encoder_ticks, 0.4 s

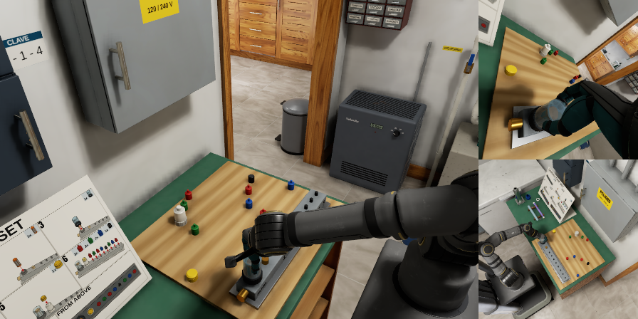R joints 73 -37 105 117 -2 46 83, 401 178 935, 0 0 -100, 71 -70 0, 35, tips 13 15 105, 18 63 105, 4 62 105. Torso joints 531. Base. Camera 113 639 1579, 47 -68 -57, -83 -55 -2
2881,1630,3241,3378,2031,2569,2987,35,13,15,105,18,63,105,4,62,105,531,0,0,2048

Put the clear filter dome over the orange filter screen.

3121,1424,3307,3079,2251,3023,3336,20,15,37,99,17,50,102,4,54,103,531,0,0,2048
